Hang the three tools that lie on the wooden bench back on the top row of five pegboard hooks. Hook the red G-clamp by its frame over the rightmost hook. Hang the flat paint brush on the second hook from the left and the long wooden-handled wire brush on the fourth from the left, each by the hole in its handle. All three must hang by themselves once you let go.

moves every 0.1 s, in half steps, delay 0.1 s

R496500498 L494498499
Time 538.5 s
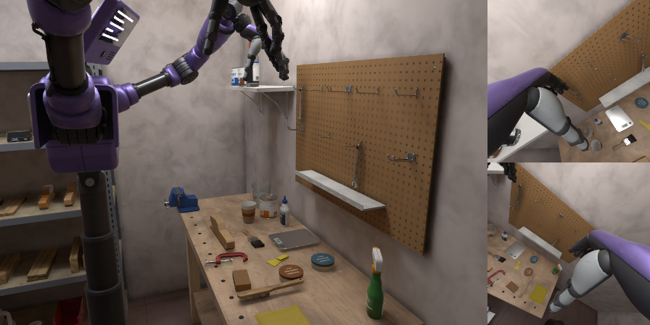C514 R500478530500600500595500531168t526481716i537682718m507683719r478684713l451681680e415450414 L528499679500600501405500468168t526518716i537318718m507317719r478316713l451319680e416487739

Ri499500500m500497500 L496498498
Ri496500500m500466497r500482502l500496502
R496498500i493500499m501423474r501428488l503461511
Ri492500499m503406433r503398448l510407492
Ri494501499m503434426r504414407l513395443
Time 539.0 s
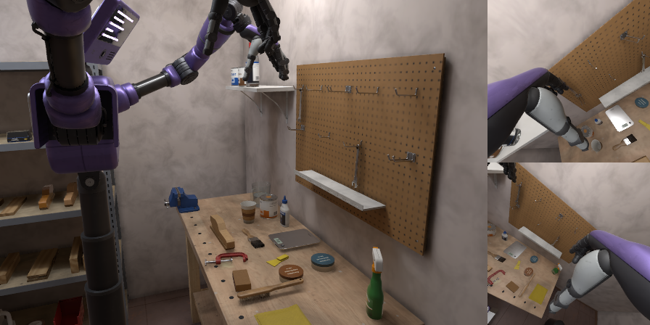C514 R500478530500600500595500531135t526481716i530682718m508603689r478608697l455632690e415450414 L528499679500600500405500468168t526518716i537318718m507317719r478316713l451319680e416487739

Rm503473448r503462421l509434421
Ri499500500m501494480r502493459l502483439
Rm501498489l500501477
Rm500500492r501500497l500503492
Rl501501495
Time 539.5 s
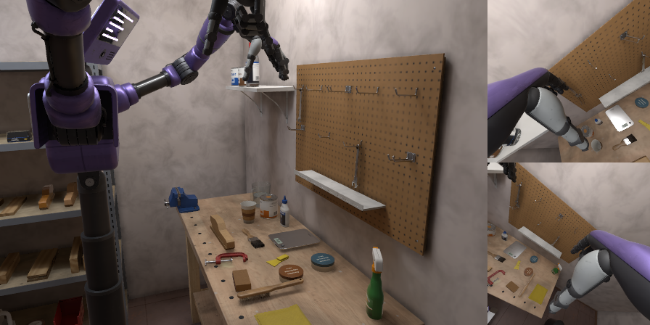C514 R500478530500600500595500531122t526481716i527683717m511576632r483570617l462567609e415450414 L528499679500600500405500468168t526518716i537318718m507317719r478316713l451319680e416487739

Rl501500497
Rl501500498
hold
hold
hold
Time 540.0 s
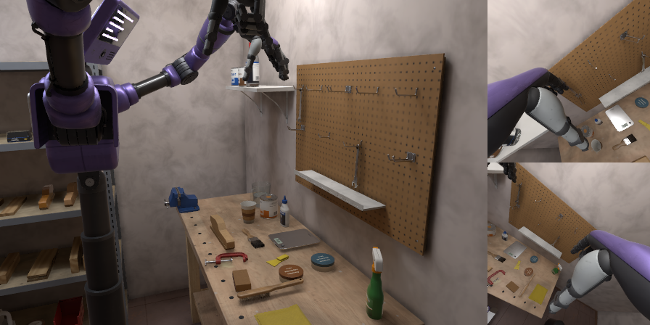C514 R500478530500600500595500531122t526481716i527683717m511576630r483570616l463568605e415450414 L528499679500600500405500468168t526518716i537318718m507317719r478316713l451319680e416487739

hold
hold
hold
hold
hold
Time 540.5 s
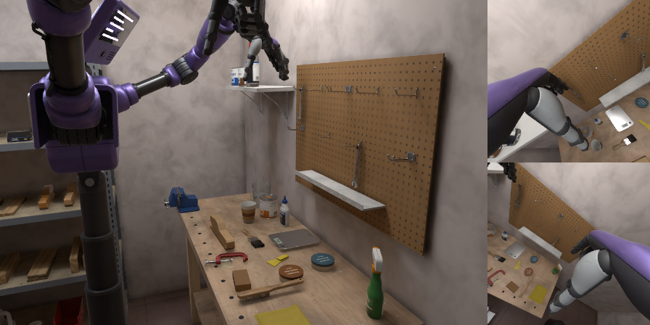C514 R500478530500600500595500531122t526481716i527683717m511576630r483570616l463568605e415450414 L528499679500600500405500468168t526518716i537318718m507317719r478316713l451319680e416487739

hold
hold
hold
hold
hold
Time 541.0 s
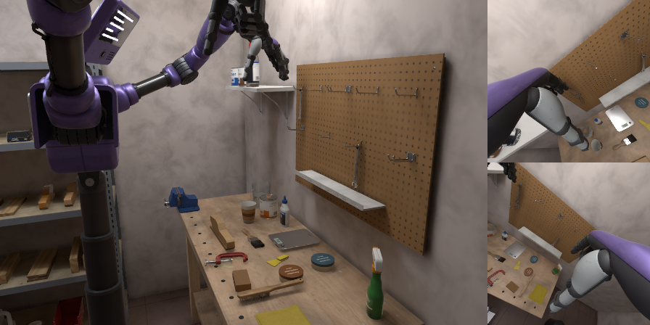C514 R500478530500600500595500531122t526481716i527683717m511576630r483570616l463568605e415450414 L528499679500600500405500468168t526518716i537318718m507317719r478316713l451319680e416487739

hold
hold
hold
hold
hold
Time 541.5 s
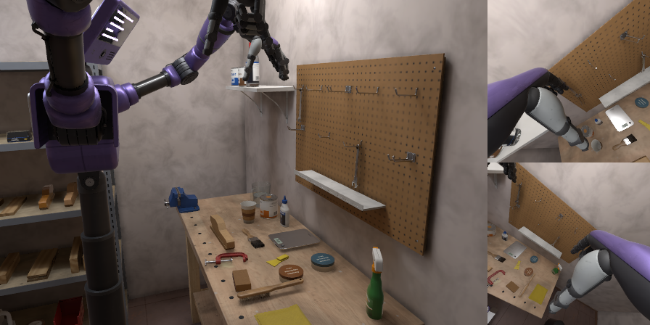C514 R500478530500600500595500531122t526481716i527683717m511576630r483570616l463568605e415450414 L528499679500600500405500468168t526518716i537318718m507317719r478316713l451319680e416487739

R496522498500496498500t500507501i499485502
R496550496502492498500t500512501i499481502
R499576490504488498500t500512501i500484501
R501590486508484497500t500513500i500488500
R501596484512480495500t500513500i500488500
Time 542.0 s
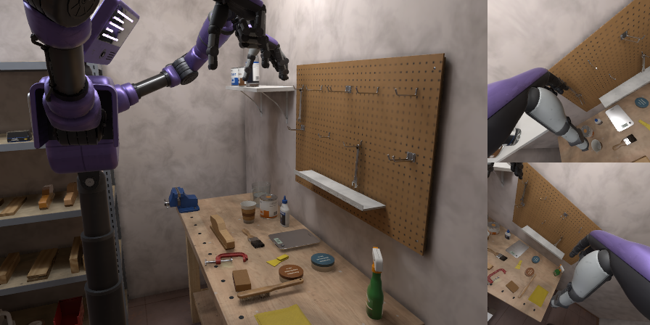C514 R501493529503600502592497540096t527496718i526661719m511576630r483570616l463568605e418462406 L528499679500600500405500469168t526518716i537318718m507317719r478316713l451319680e416487739

R499598484514480495500t500513500i500488500
R499592486516480495500t500513500i500488500
R499586490518482496500t500512500i500488500
R499582492519482494500t500511500i500488500
R496582496517482493500t500511500i500488500
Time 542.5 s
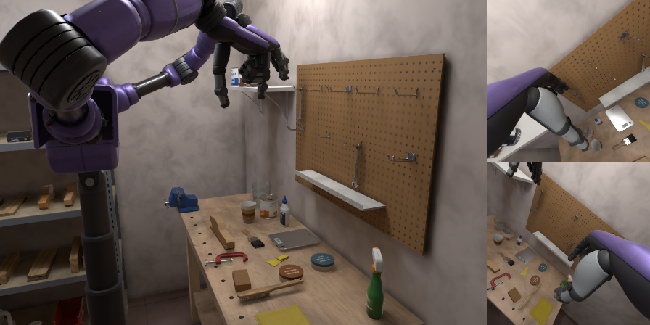C514 R502518527508598517582484555066t527516718i526641719m511576630r483570616l463568605e422499390 L528499679500600500405500469168t526518716i537318718m507317719r478316713l451319680e416487739

R496580498517480493500t500511500i500488496
R496580500517480493500t500510500i500488489
R496582504519480494500t500510500i502488482
R495586510519478494500t500510494i503489484
R495594516517476491500t500510488i502490490
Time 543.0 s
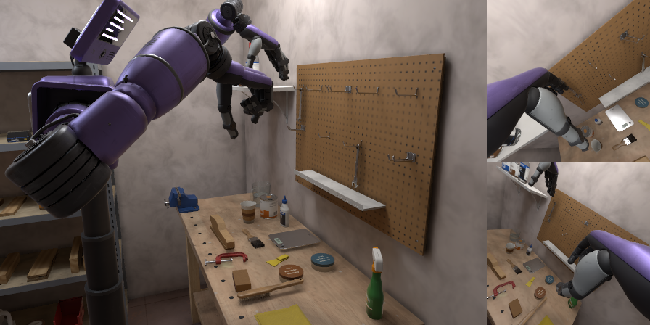C514 R503541530510593535568468566038t527533716i529620701m511576630r483570616l463568605e420543386 L528499679500600500405500469168t526518716i537318718m507317719r478316713l451319680e416487739

R492600523517474489500t501509484i500497497
R489600531517474489500t502509484i500497499
R487598539515474489500t502510492
R484596545511474489500t500508502i501490497m500500498r499501497l500500498
R486594549509476489500t499496506i500498500m500501500r499500500l500500499
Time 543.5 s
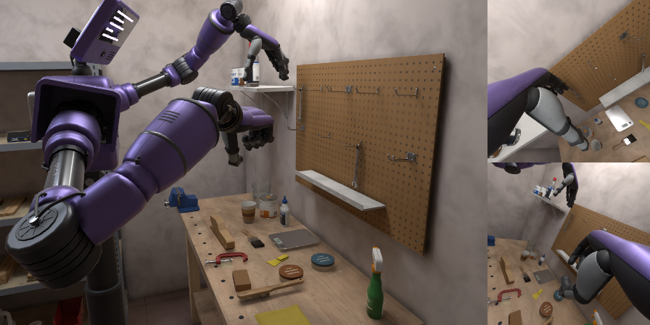C514 R501568540509587549544452576020t529548699i529613698m511576629r483570615l463568604e412571390 L528499679500600500405500468168t526518716i537318718m507317719r478316713l451319680e416487739

R483590553507476491500t500498497
R481588555505478490500t501500493r500500501l500500501
R483582555501482488500t501504494m500500501
R481578557499482488500t501503498
R479576560497482488500l501500500
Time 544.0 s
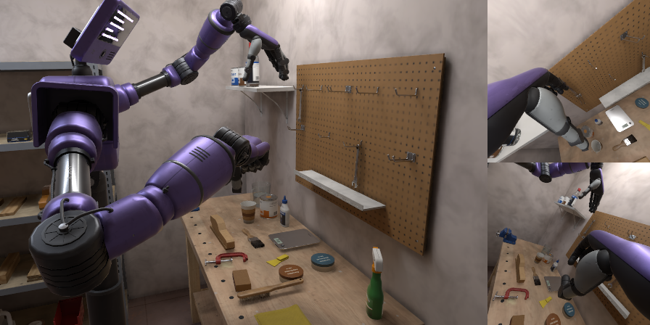C514 R497592557505586551521449583020t529548696i529614698m511576630r482570616l462568604e420575395 L528499679500600500405500468168t526518716i537318718m507317719r478316713l451319680e416488739

R480576565497484488500t500503500i500499499
R478574568495484486500t500502500i500500499
R476572568491484485500
R476572570489486487500
R476572570487486487500
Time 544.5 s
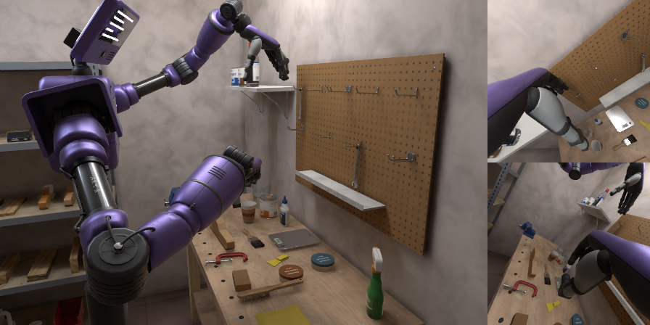C514 R492612575505589545502455589018t529551695i529614697m511576630r483570616l463568604e431589408 L528499679500600500405500468168t526518716i537318718m507317719r478316713l451319680e416488739

R474572570487486487500
R474572570485488487500
R474574568483488486500
R474574568483488486500
R474578566481488486500
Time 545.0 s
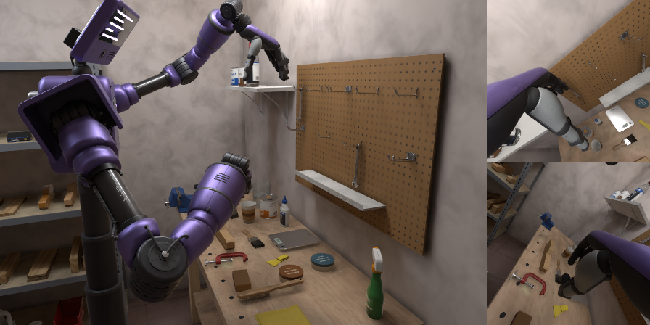C514 R485635596510595528483473595018t529551695i529614697m511576630r483570616l463568604e447607435 L528499679500600500405500468168t526518716i537318718m507317719r478316713l451319680e416487739

R474582562481488488500
R475584558481490488500
R477588554481490488500
R478592548483492488500
R480596542485492491500
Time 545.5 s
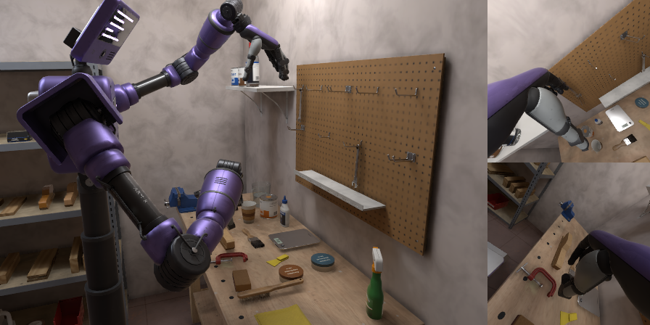C514 R479660612517598510471496596018t529551695i529614697m511576630r483570616l463568604e455616461 L528499679500600500405500468168t526518716i537318718m507317719r478316713l451319680e416487739

R485600533489494493500e495532562
R488600523491496493500e486530549
R491594511495496493500
R496580504498498496500
R498564498500500498500
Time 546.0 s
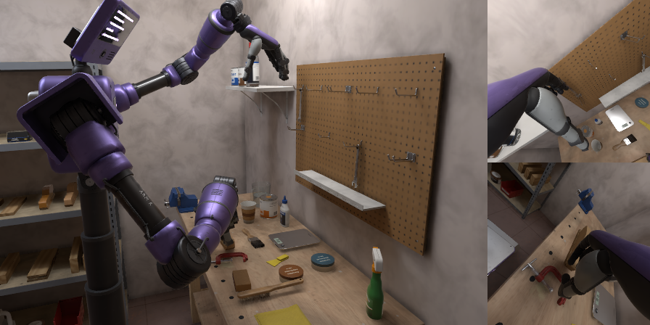C514 R476685619521598501466507594018t529551695i529614697m511576630r483570616l463568604e451624473 L528499679500600500405500468168t526518716i537318718m507317719r478316713l451319680e416487739

R501552494
R503530492
hold
R505500490500500498500
hold
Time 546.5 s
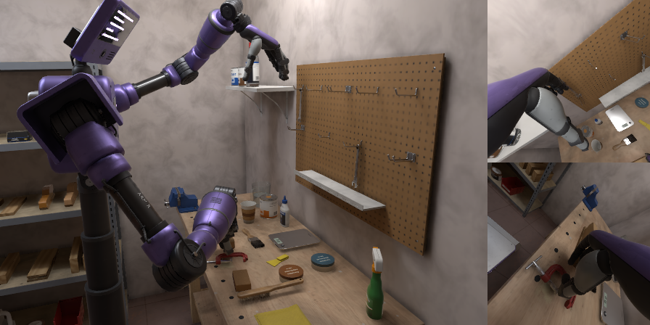C514 R476692619522598501466507594018t529551695i529614697m511576630r483570616l463568604e449625472 L528499679500600500405500468168t526518716i537318718m507317719r478316713l451319680e416487739

hold
R500504498
R500508498
R500510496
R500510496
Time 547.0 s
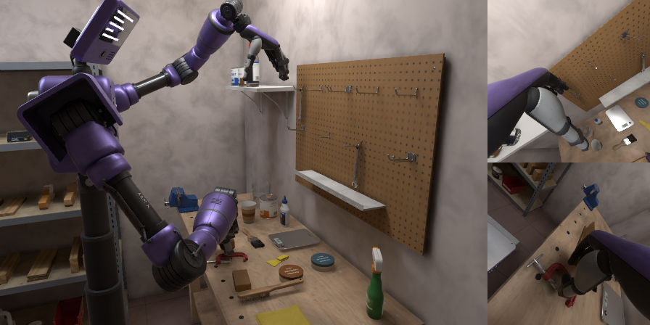C514 R477694619522598501466507594018t529551695i529614697m511576630r483570616l463568604e449625472 L528499679500600500405500468168t526518716i537318718m507317719r478316713l451319680e416487739

R500510496
R498510498500498500500
R498508500
R498510500
R498512498
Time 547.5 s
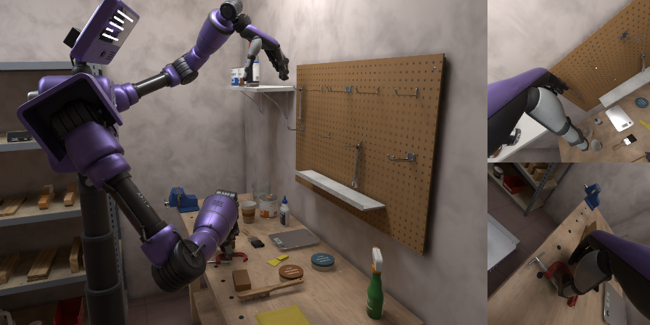C514 R477696619522598502465506593018t529551695i529614697m511576629r483570616l463568604e449626471 L528499679500600500405500468168t526518716i537318718m507317719r478316713l451319680e416487739

R498496498 L496500500
Rm500500501
hold
hold
hold
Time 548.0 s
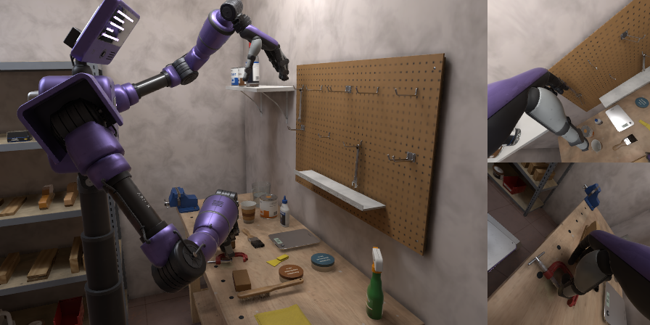C514 R477696619522598501465507593018t529551695i529614697m511576630r483570616l463568604e449626471 L528499680500600500405500468168t526518716i537318718m507317719r478316713l451319680e416488739

hold
R498500498
R498504498
R498508500
R496510500
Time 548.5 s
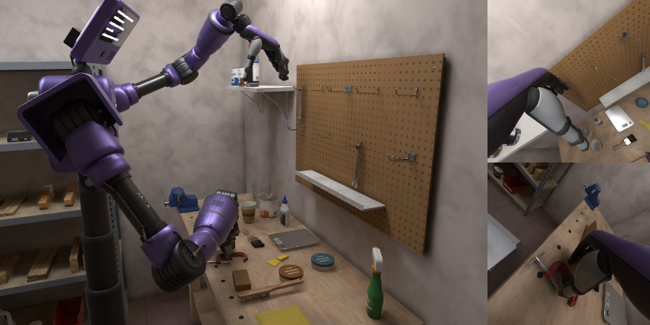C514 R477696619522598502465506593018t529551695i529614697m511576630r483570616l463568604e449626471 L528499680500600500405500468168t526518716i537318718m507317719r478316713l451319680e416488739

R498512498m500501500
R500496498 L496500502
hold
hold
Ri500499500
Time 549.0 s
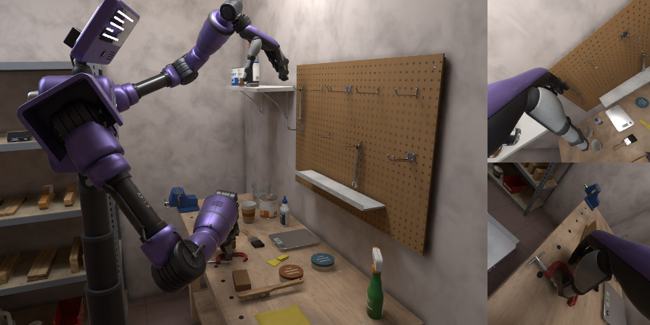C514 R477696618522598501465507593018t529551695i529614697m511576630r483570616l463568604e449626471 L528499680500600500405500468168t526518716i537318718m507317719r478316713l451319680e416488740

hold
hold
R499498492
R499498484
R502500478
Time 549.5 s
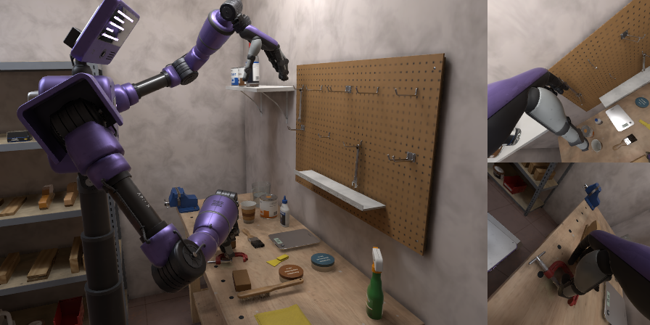C514 R477696617522598501465507593018t529551695i529614697m511576630r483570616l463568604e449625470 L528499680500600500405500468168t526518716i537318718m507317719r478316713l451319680e416488740

R502502476
R504504476
R506506478
R506510480i500500501
R508512483t500498501
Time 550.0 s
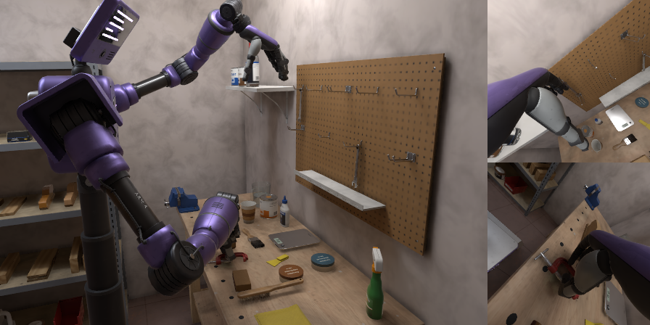C514 R478696612522598502465506593017t529552695i530614697m511576630r483570616l463568604e448624465 L527499680500600500405500468168t526518716i537318718m507317719r478316713l451319680e416488740

R505512486i500499501 L498498496
hold
Rt500497501
Rt500496502
R501512490i499499501
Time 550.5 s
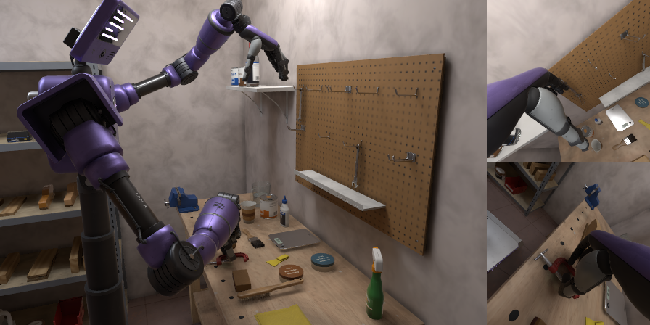C514 R479696611521598502465506593017t529552695i530614697m511576630r483570616l463568604e448623464 L527499680500600500405500468168t526518716i537318718m507317719r478316713l451319680e416488739

R504512480
R505512470t500496502
R505512466i500498502
R503510470t501496502
R500502480
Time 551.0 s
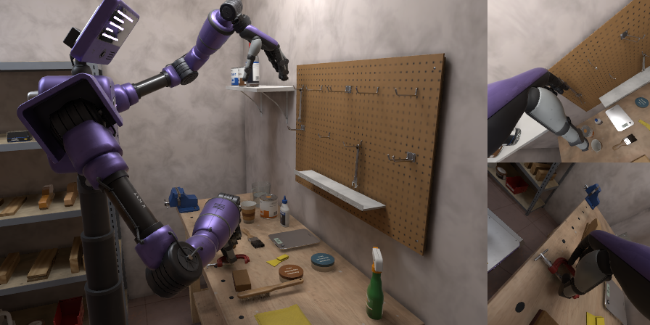C514 R480696606522598502465506593017t529551696i529613699m511576630r483570616l463568604e448622460 L527499680500600500405500469168t526518716i537318718m507317719r478316713l451319680e416488739

R499492492t501496501
R495486506i500499500
R494482518t500500499i500500499
R492488527t500502499i500500498
R491496531t500503499
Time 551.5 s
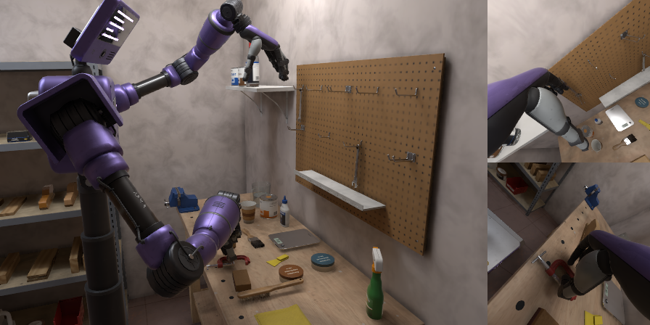C514 R479693609521598501465506593020t530548696i529613699m511576630r483570616l463568604e449622462 L528499680500600500405500468168t526518716i537318718m507317719r478316713l451319680e416488739

R492500521
hold
R498498498
hold
hold
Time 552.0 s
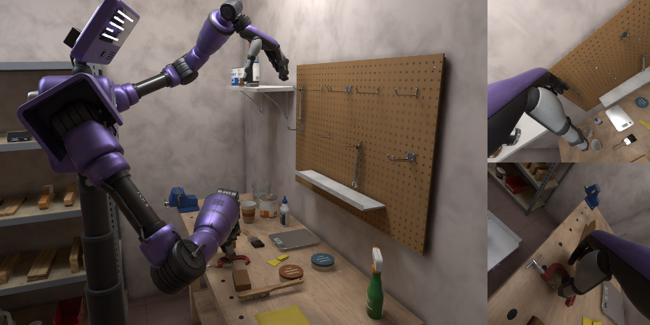C514 R479693611522598501465507593018t530551696i530613698m511576630r483570616l463568604e450623465 L528499680500600500405500468168t526518716i537318718m507317719r478316713l451319680e416488739

hold
R496498500
R494498499
hold
hold
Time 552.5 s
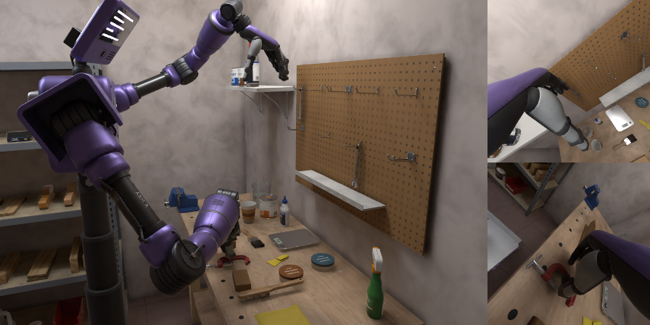C514 R478693612522598501465507593018t530551696i530613698m511576630r483570616l463568604e449623465 L528499680500600500405500468168t526518716i537318718m507317719r478316713l451319680e416488739

hold
R498500500
R498502500
R498504500
R498508500
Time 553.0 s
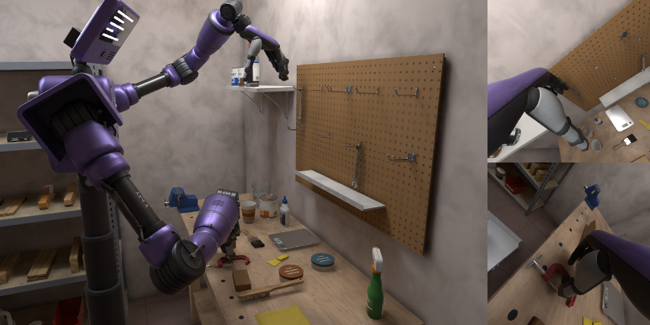C514 R479694612522598501465507593018t530551696i530613698m511576630r483570616l463568604e449623465 L528499680500600500405500468168t526518716i537318718m507317719r478316713l451319680e416488739

R498510500
R496508500
R496508498
R498508498
R498510498
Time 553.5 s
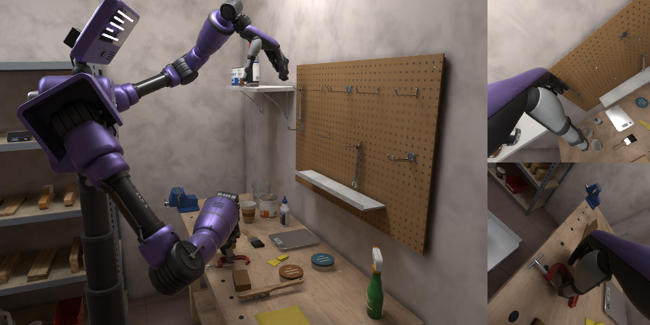C514 R478696612522598501465507593018t530551696i530613698m511576630r483570616l463568604e448624465 L528499680500600500405500468168t526518716i537318718m507317719r478316713l451319680e416488739

R498508500
R498510500
R498508500
R498508500
R498508500
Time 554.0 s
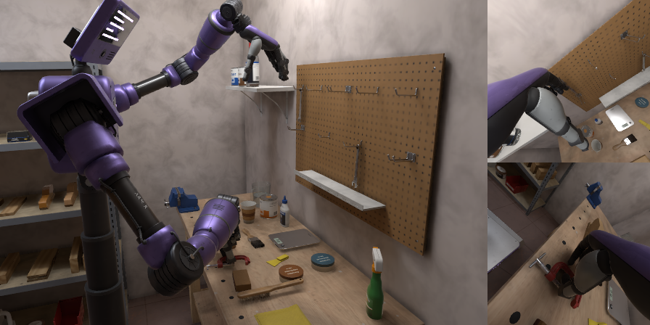C514 R479699612521598501465507593018t530551696i530613698m511576630r483570616l463568604e448624465 L528499680500600500405500468168t526518716i537318718m507317719r478316713l451319680e416488739

R498512498
R498496498 L496500500
R498496498
hold
hold
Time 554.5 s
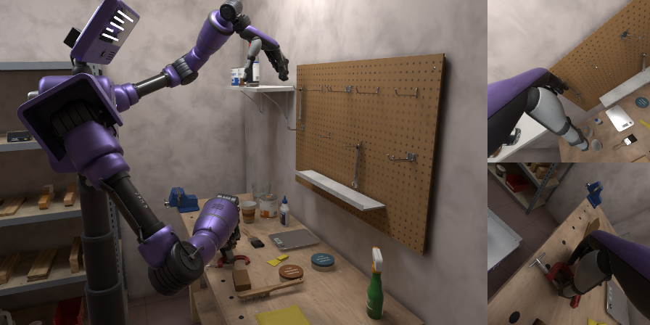C514 R479699612522598501465507593018t529551695i530613698m511576630r483570616l463568604e448624465 L528500680500600500405500468168t526518716i537318718m507317719r478316713l451319680e416488740

hold
hold
R498502500t500504500i501495500
R498506500
R498510498t500504500
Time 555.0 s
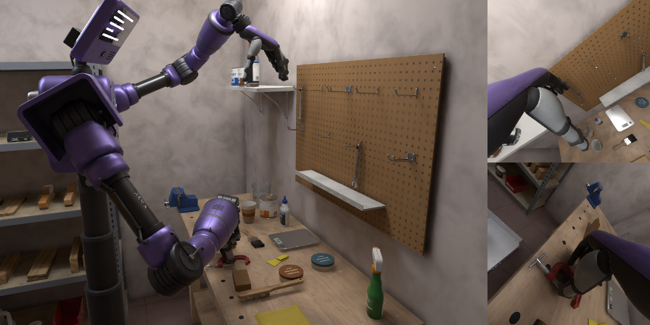C514 R478699612522598501465507593013t530553695i530610698m511576630r483570616l463568604e448624465 L527499680500600500405500468168t526518716i537318718m507317719r478316713l451319680e416488740

R498510498t500503500i500495500
R498512498i500495500
Rt500503500i500495500
Rt500504500i499500500
Ri500501500
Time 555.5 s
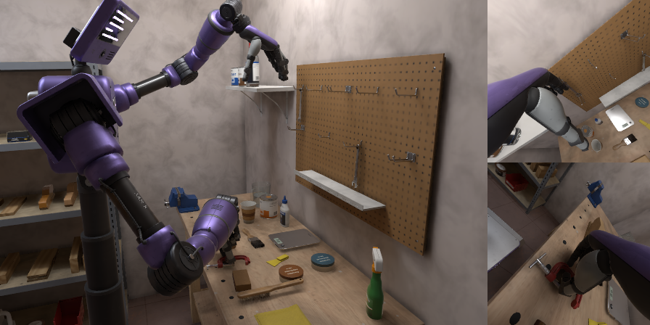C514 R478700612522597500465508593008t529556696i530605698m511576630r483570616l463568604e448624466 L527499680500600500405500468168t526518716i537318718m507317719r478316713l451319680e416488740

Rt500504500
R498510498t500505500 L498498498
hold
Rt500505499
hold
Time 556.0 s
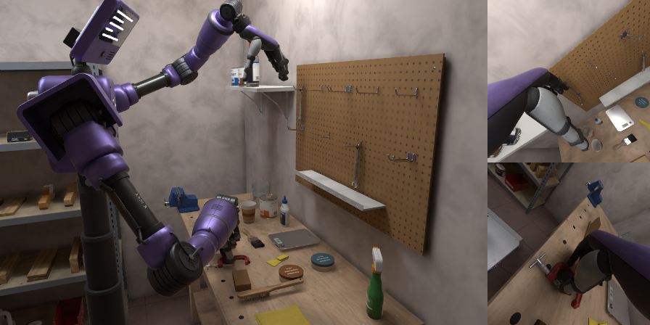C514 R479700612522597500466508594006t530559696i531606697m511577630r483570616l463568604e448625466 L527499680500600500405500468168t526518716i537318718m507317719r478316713l451319680e416488740

hold
R498488498t499503500
R500464496502500500500
R505432492504500500500t499498500
R507412487504500498500t501508496i502488495m500500497r500501497l500500498
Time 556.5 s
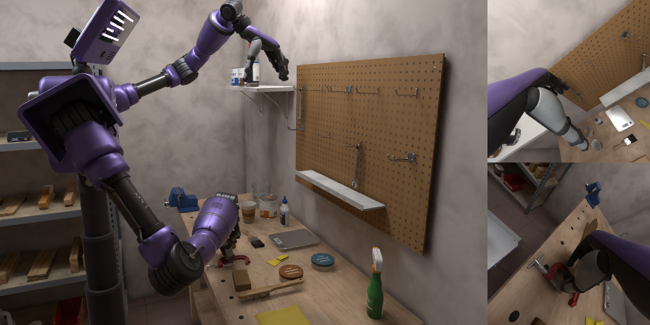C514 R479692611523597502466506594003t529563696i531606698m511577630r483570616l463568604e449623463 L528500680500600500405500468168t526518716i537318718m507317719r478316713l451319680e416488740

R516402483504502498500t500501500i500497500m500499500r500501500l501500500
R520400478502504498500t500502501i500497501m500500501r500500501
R528398474504506498500t499499502i499499503
R533400471504506498500t500502501i500496501l500500501
R535402465504506496500t500503500i500495500
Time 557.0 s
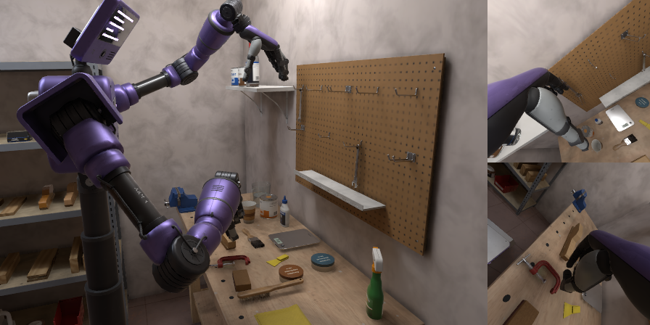C514 R486665605526596507470502595000t529566696i531600699m511576630r483570616l463568604e454614455 L528500680500600500405500468168t526518716i537318718m507317719r478316713l451319680e416488740

R539404463505508494500t500504500i501494500
R542406462507510495500t500504500i501494500
R544408460507510495500t500504500i501494500
R546410458507510495500t501507497i501492496m499500499r500500498l501500499
R548412456507512493500t502519491i503481489m500500495r500500495l501501496e512468477
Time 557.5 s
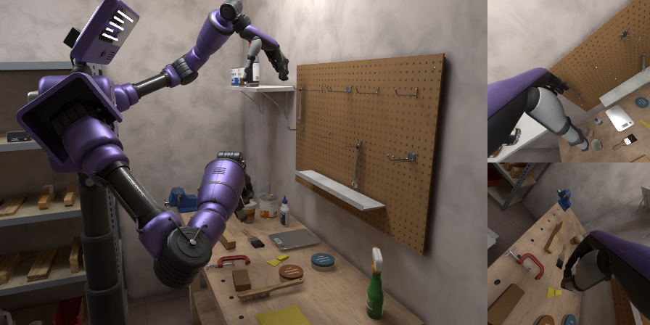C514 R498639595532594512478495597000t530571696i532593699m511576630r483570616l463568604e457602442 L528499680500600500405500469168t526518716i537318718m507317719r478316713l451319680e416488740

R548412454509514493500t502516493i503484491m500499494r500500495l502501495e506472476
R546414454509514493500t501510496i502490495m500500494r500500495l502501495
R548416452509516491500t501504498i502495497m499500494r500500495l501501496
R550416452509516491500t500499499i501500499m499500494r500501495l500501496
R550416452511516489500i500500499m499500495r500501495l500501496
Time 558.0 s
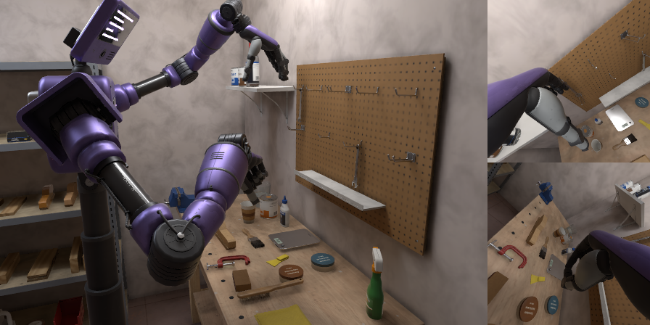C514 R512616583541590516490487599000t530571695i533592698m511576620r483571607l463570597e455593429 L528499680500600500405500469168t526518716i537318718m507317719r478316713l451319680e416488740

R550416452511518489500t500499500m500500495r500501495l500501496
R551418450511520489500m500501497r499502497l500501498
R551416450511520487500m500501500r499502500l501500500
R551418448511520487500t500501500m500500502l501499502
R549418448513520487500m500500503r500500502
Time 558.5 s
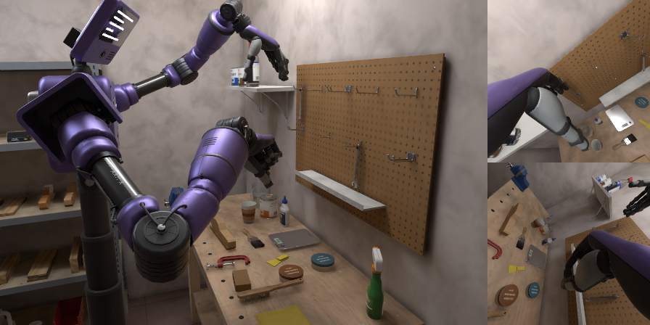C514 R527593570552583519505475597000t530570695i532593698m511577616r483572604l463571594e450583418 L528499680500600500405500469168t526518716i537318718m507317719r478316713l451319680e416488740

R549420448513522485500i500499500l500499501
R549418446513524485500l500500501e494502495
R547418446513524485500m500500501e498510504
R549418448513524485500t500506498i501494497m500500502r500500501l501500501
R547420448514524483500t502518492i504483490m500500501l501500500
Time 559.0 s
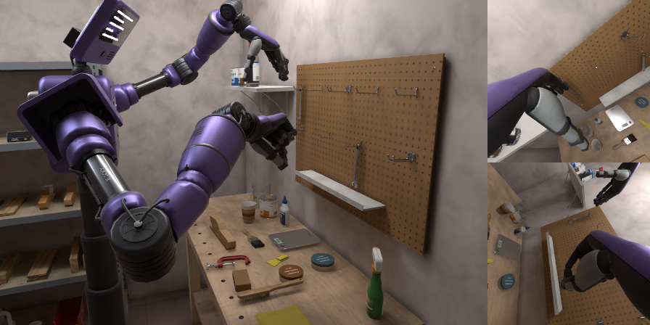C514 R542570556565573519520460589000t529570695i532593698m511576619r483572606l462570596e444579410 L527499680500600500405500469168t526518716i537318718m507317719r478316713l451319680e416488740

R547420448514526483500t503522489i505480487m500501496r500501496l501501496
R545420446514526483500t502516492i502485490m500500495
R545418446514526481500t502510495i502490494m500500495r500501495l500501496
R545418448514528481500t502505498i503495497m500501495r500501495l500501496
R545418450514528481500t500500499i499500499m500501495
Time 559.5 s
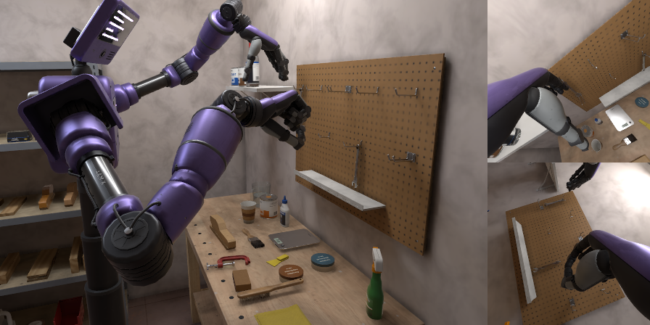C514 R555547542578561513532444577000t530573694i535592697m511577613r483573600l462572591e443583412 L527499680500600500405500469168t526518716i537318718m507317719r478316713l451319680e416488740

R546416452514528481500t499496501i498504501m500501495r500501496l500501497e540552566
R546418452514528481500t499496501m500501499r500502499l500501500e546552574
R548418454514528479500m500500504r500501503l500499503
R552418456514528479500t501510496i501489495m500499508r500499506l501498506
R559420463514526479500t500499501i499502501m500498520r500496517l501496515
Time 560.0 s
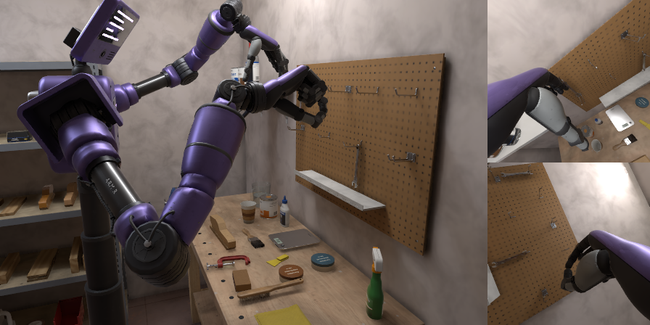C514 R570525529588548500538429559000t529570694i534594697m511578613r483574601l461572592e451592425 L527499680500600500405500468168t526518716i537318718m507317719r478316713l451319680e416488740

R565424470514524479500t500499502i499502502
R568440482510522483500t500496501i499504501m500500508r500499508l501499506
R567456494507516487500t501503498i500497497m500500497r500501498l501500498
R558472503505510488500t503515492i503485490m500499494r500500495l501501496
R545486508503504490500t504526486i505476484m500500494r499500495l501501496
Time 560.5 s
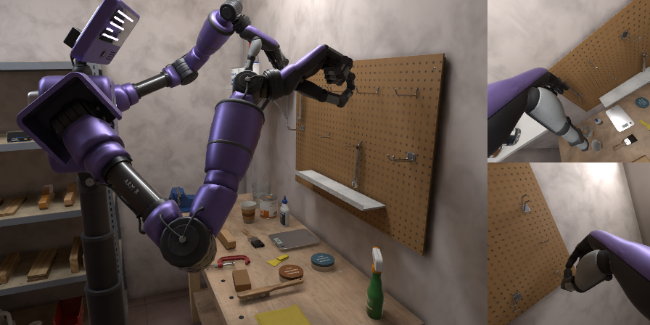C514 R589510524591539489540421546000t530572693i534593695m511576625r484571611l463569601e464595443 L528500680500600500405500468168t526518716i537318718m507317719r478316713l451319680e416488740

R524494506m500500494r499500495l501501496
Rt503517492i503484490m500500495r499501495l501501496
Rt502512495i503489494m500500495r500501495l501501496
Rt501507497i501493496m500500495r500501495l501501496
Rt499503498i495498498m500500495r500501495l500501496
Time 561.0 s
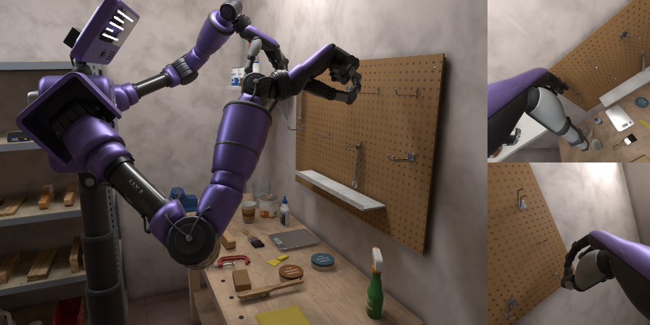C514 R592510525593536489537419546000t530573692i536593694m511576616r483571604l463571594e464596446 L527499680500600500405500468168t526518716i537318718m507317719r478316713l451319680e416488740

Rt499498500i498502500m500501495r499501495l500501496
R498496498t500494502i499506503m500501495r499501495l500501496
Rt499492502i499507503m500501495r500501496l500501496
Rt500500501i500499500m500501501r500503500l500500501
Rt502515494i502484492m500500505r500502504l500499503
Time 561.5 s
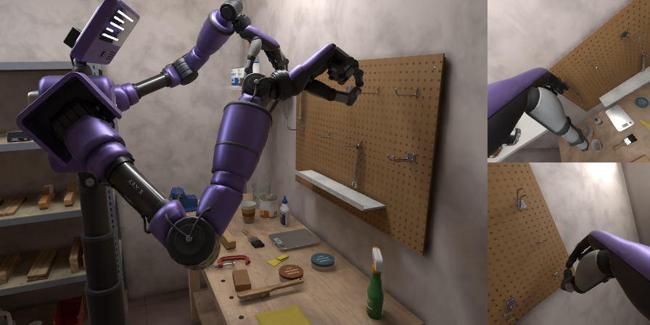C514 R592509525593536489537419546000t529566694i533599697m511578609r483573597l461573589e464596446 L528499680500600500405500468168t526518716i537318718m507317719r478316713l451319680e416488740

Rt504527488i505473485m500500504r500501504
Rt504524488i504477486m500501500r500501500l501500500
Rt503518491i504483490m500501495r500501496l500502496
Rt503513494i504488493m500501495
Rt502508496i503492495m500501495r500501496l499501497
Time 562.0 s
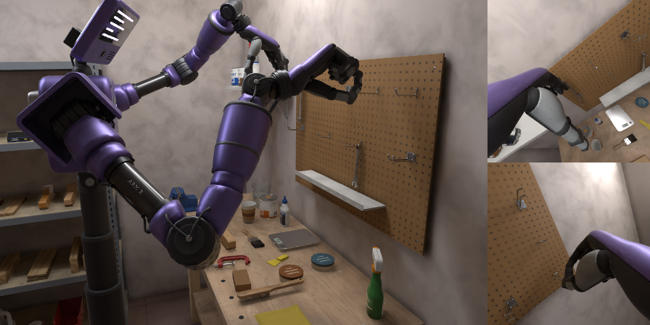C514 R592509525593536489537419546000t529573692i533592694m511578609r483575598l461574588e464596446 L528499680500600500405500468168t526518716i537318718m507317719r478316713l451319680e416488740

Rt501504498i502496498m500501495r500501496l499502497
Rt500499500i499501500m500501496r500501496l499502497
R486496499t499497500i499503500m500500499r500500499l500500499
R464492503498498502500t500488502i499511502m500498508r500499503l500500504
R439498511495494506500t499479503i497521504m500497517r500496511l502496511
